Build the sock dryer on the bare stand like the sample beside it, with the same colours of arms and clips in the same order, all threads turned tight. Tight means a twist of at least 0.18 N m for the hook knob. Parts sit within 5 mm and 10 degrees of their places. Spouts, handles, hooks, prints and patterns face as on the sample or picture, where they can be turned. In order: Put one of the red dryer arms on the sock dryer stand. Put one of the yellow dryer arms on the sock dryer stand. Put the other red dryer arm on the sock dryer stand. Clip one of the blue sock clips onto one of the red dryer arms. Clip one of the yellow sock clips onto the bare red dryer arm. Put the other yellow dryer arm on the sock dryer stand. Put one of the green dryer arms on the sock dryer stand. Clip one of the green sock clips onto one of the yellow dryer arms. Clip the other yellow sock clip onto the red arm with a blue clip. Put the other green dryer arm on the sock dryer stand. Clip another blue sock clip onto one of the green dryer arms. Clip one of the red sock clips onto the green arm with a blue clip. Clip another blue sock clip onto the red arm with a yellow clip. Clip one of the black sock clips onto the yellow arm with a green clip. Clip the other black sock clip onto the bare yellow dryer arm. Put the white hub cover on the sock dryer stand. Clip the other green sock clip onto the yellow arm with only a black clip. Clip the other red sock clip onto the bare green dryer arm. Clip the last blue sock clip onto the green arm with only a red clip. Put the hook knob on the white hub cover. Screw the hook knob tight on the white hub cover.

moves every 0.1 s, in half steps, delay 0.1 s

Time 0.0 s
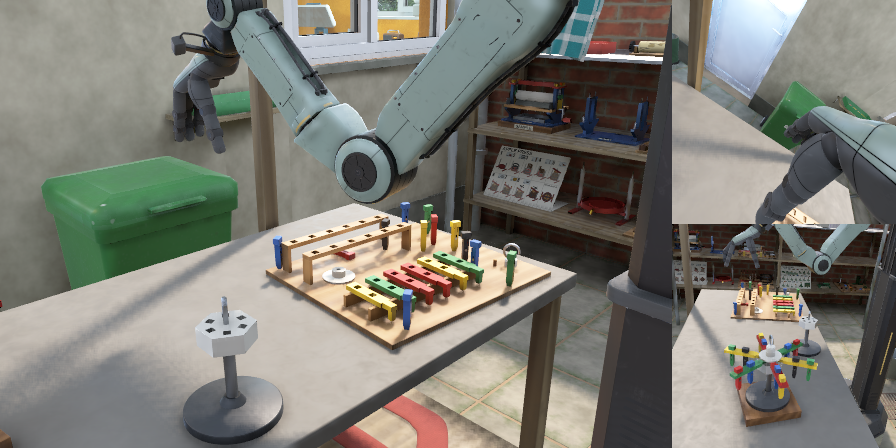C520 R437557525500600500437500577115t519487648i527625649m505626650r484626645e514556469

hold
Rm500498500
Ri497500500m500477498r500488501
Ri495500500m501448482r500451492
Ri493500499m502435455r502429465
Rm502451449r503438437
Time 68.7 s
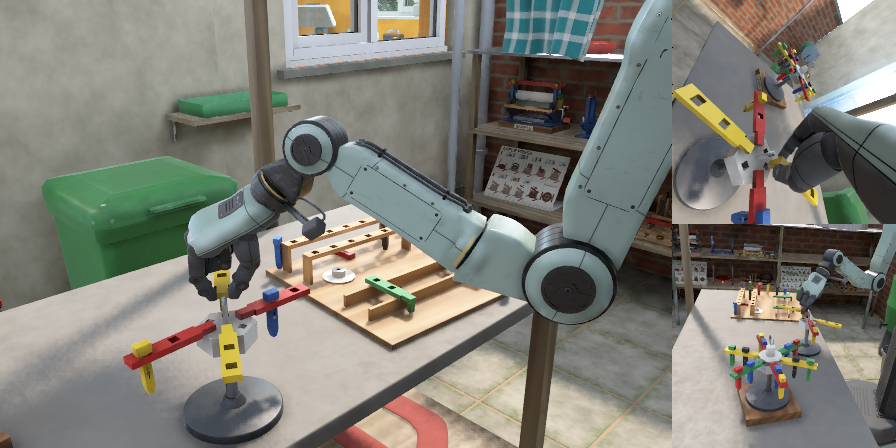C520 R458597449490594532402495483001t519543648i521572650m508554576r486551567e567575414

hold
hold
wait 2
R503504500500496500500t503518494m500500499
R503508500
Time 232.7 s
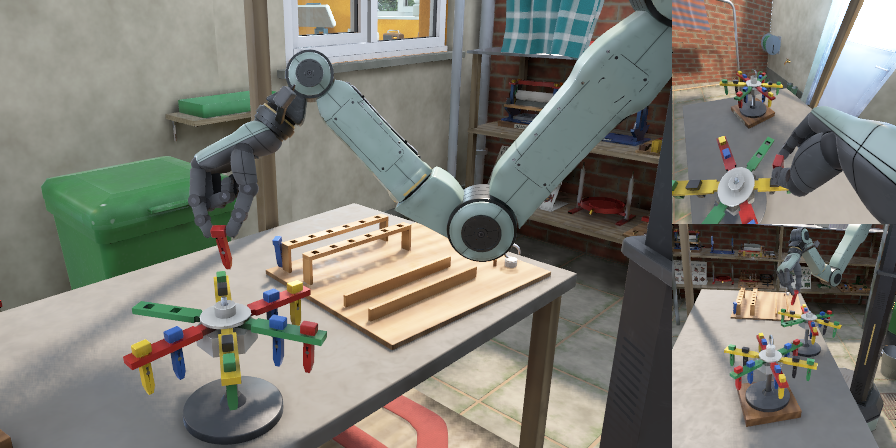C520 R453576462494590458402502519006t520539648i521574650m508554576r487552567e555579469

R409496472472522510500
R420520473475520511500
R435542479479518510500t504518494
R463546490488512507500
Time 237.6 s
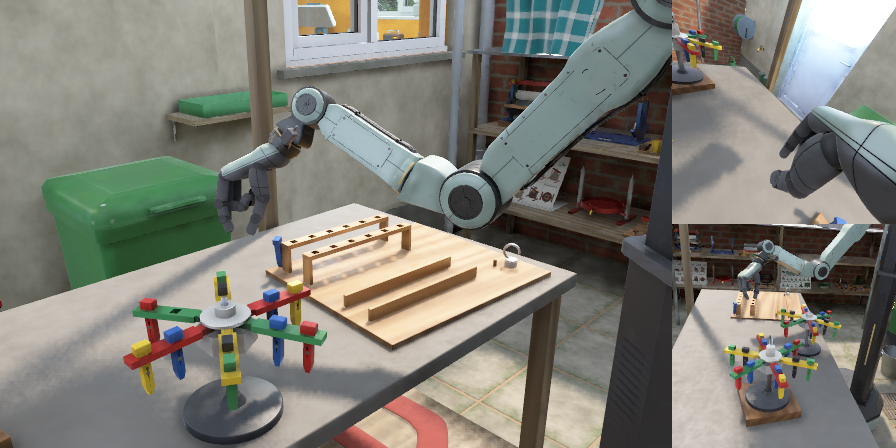C520 R454599527491597478404497527012t519534649i520578650m508553590r487548579e557574491

R528510592518502493500
R529514591516500494500
R529518591516500494500
R526528583515502493500
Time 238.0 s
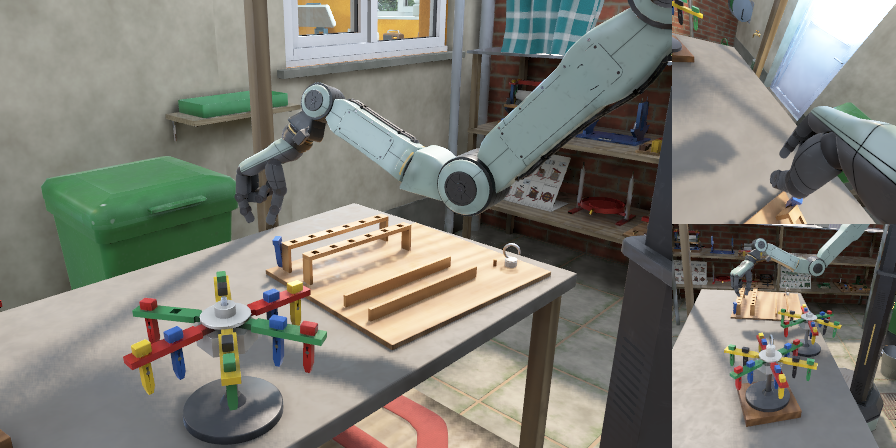C520 R462602551496600491404499527012t519534649i520578650m508553590r487548579e558570500

R522540570513502494500
R516542550510500497500
R507536523
R502524506
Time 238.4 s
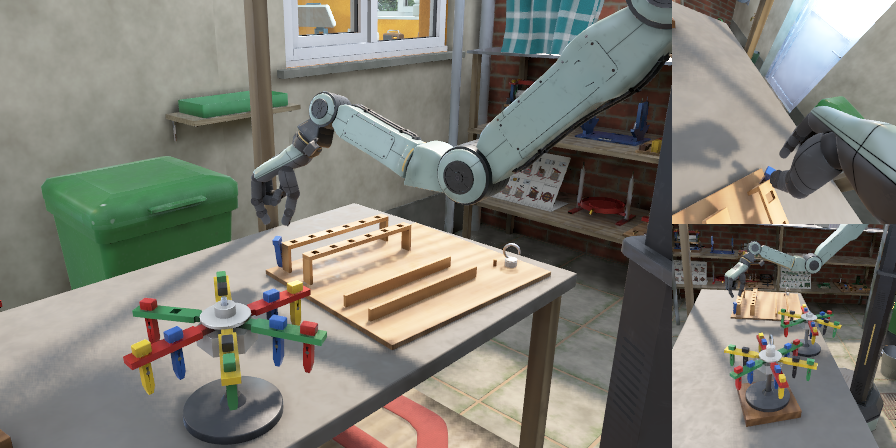C520 R466610564500600499404500528012t519534649i520578650m508553590r487548579e558568504

R500512500
hold
hold
hold
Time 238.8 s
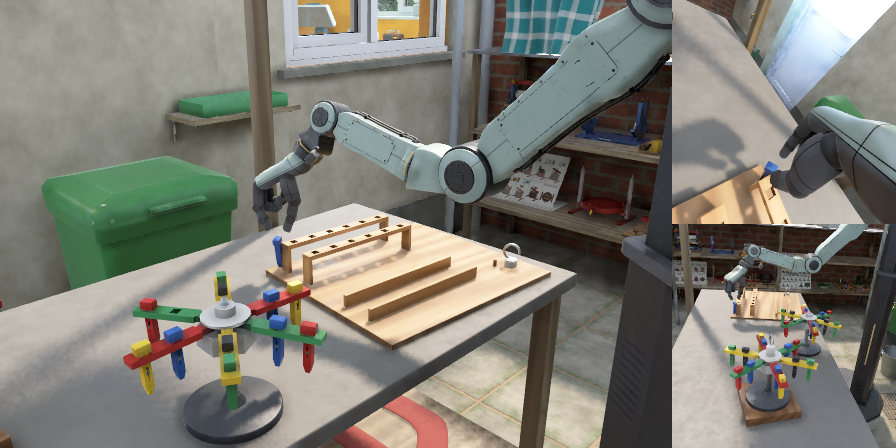C520 R466613565500600500404500528012t519534649i520578650m508553590r487548579e559569504

hold
R500502497504502499500
R500504497509502498500
R499508496510500497500
R499508496513502497500
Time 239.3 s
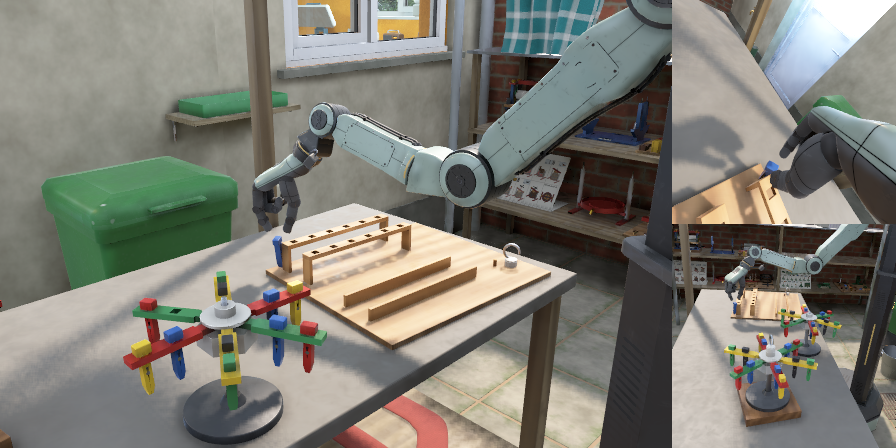C520 R466614565501600504404500529012t519534649i520578650m508553590r487548579e559570502

R499508496515502496500
R499510496515502496500
R497514497510502497500
R497520497509500498500t500503500i500499500
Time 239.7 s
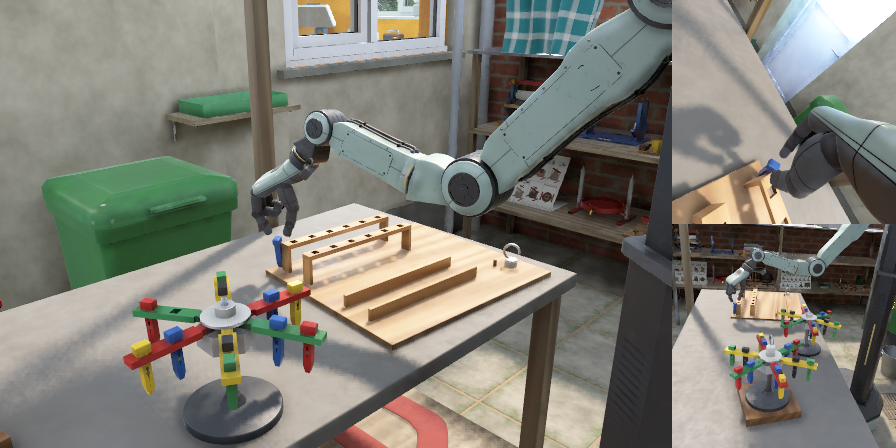C520 R466617564505599515405500530012t519534649i520578650m508553590r487548579e559572498

R499520498504500499500t500506500i501496500
R502518499t500506500
R503512500t500505500i501495500
Rt500505500i500496500
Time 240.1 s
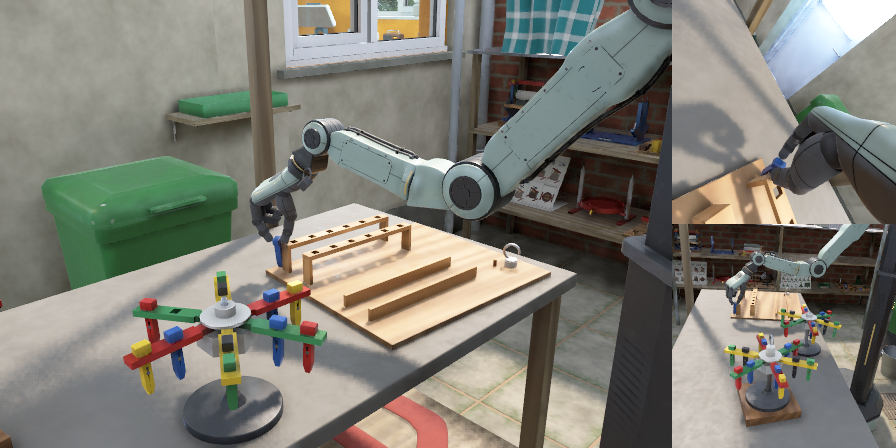C520 R466620564505598517405500530006t519539649i521575650m508553590r487548580e559573497

Rt500505500i500496500
Rt500505500i499500500
Rt501506500i500501500
Rt500503499i500499500
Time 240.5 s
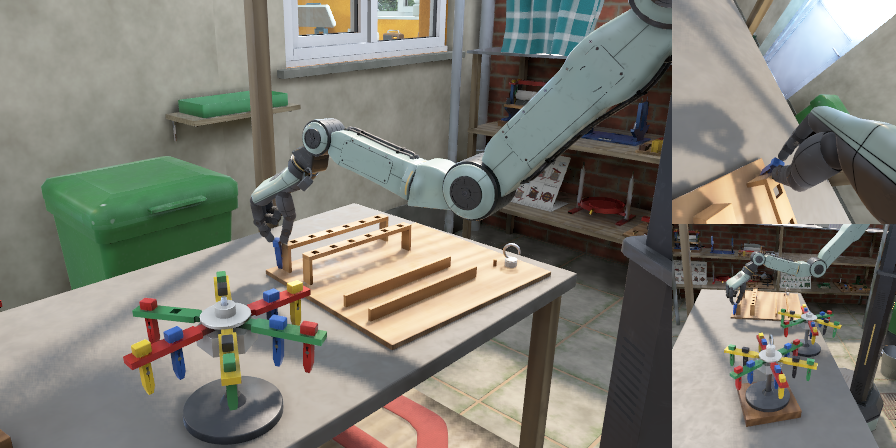C520 R466620564505598517405500530002t519542650i521573650m508553590r487548580e559573497

Rt501509497i501490498m500500498r500500499
R498504501t502514495i503483495m500499496r500500496
R498500501t502517494i503482494
R500496500i503485495m500500496r500500496
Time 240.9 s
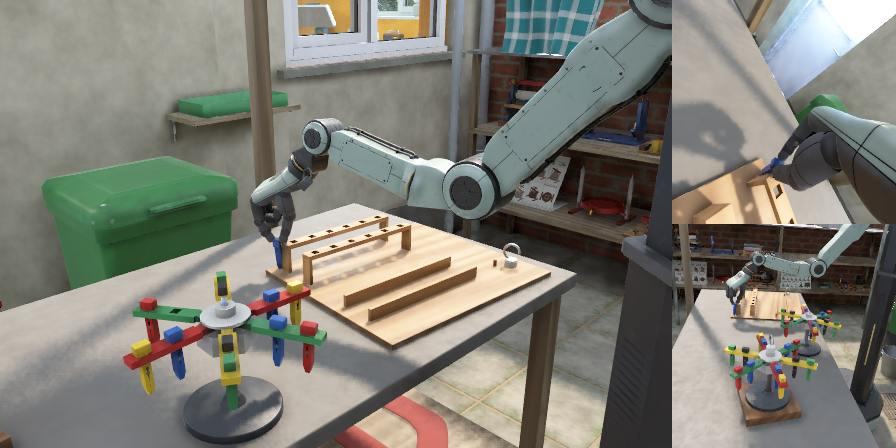C520 R466620564505598517405500530000t519543649i521571650m508552587r487548577e559573497

R503492500t501511497i501490497m500500496r500500497
R503488500t501507498i501493498m500500496r500500497
R500488500m500500496r500500497
Rt500502499m500500496r500501497
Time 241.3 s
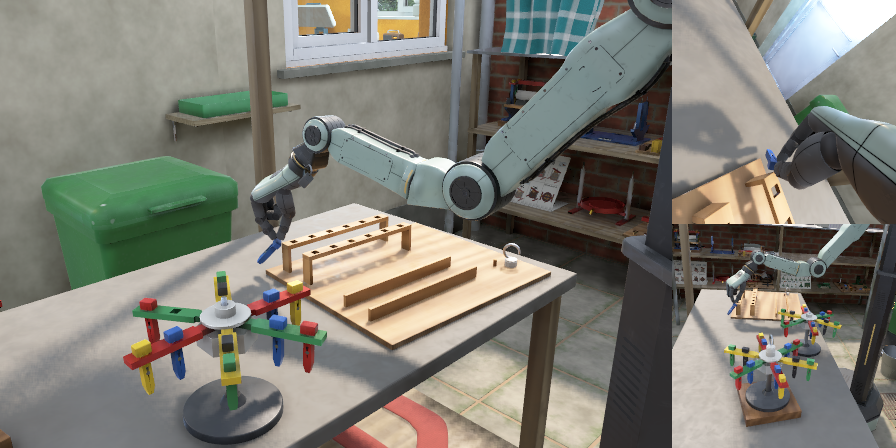C520 R466618564505599516405500530000t520549647i522565649m508552582r487548573e559573497

Rt500503499i500498499m500500496r500501497
Rt500497502i499503502m500500509r500500508
Rt500500502i500500502r500499509
hold
